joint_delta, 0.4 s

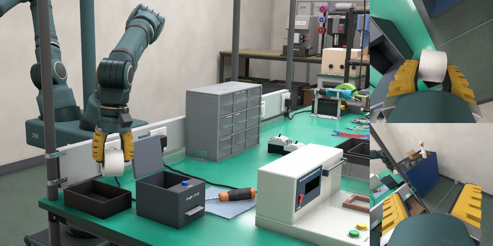R joints -17 -19 -6 138 72 24 78, 412 -89 424, 65 69 -32, 72 -69 -4, 87. L joints 60 32 28 75 -30 64 -153, 477 606 176, 6 -2 -100, 81 -58 6, 43. Torso joints 116. Camera 1258 1426 517, -77 -60 -23, -61 79 1

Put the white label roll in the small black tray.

R500499500500500500500500 L525392533725468347429490
